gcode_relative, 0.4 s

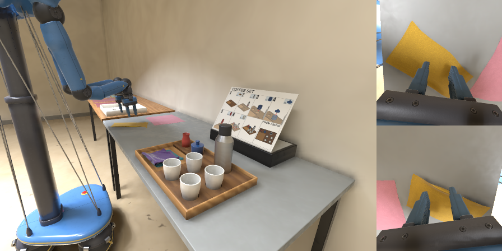R 467 -16 914, 13 0 -99, -99 -7 -13, 40. L 455 152 914, 13 0 -99, 99 7 13, 40. Base. Camera 106 -1315 1233, 53 80 -30, 84 -55 2

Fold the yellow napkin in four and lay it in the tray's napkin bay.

T1 G91 G1 X-13.6 Y18.5 Z0.8 A0.0 B3.3 C-14.2 S39.9
T2 G91 G1 X25.4 Y0.6 Z0.1 A0.2 B3.2 C-14.3 S39.9
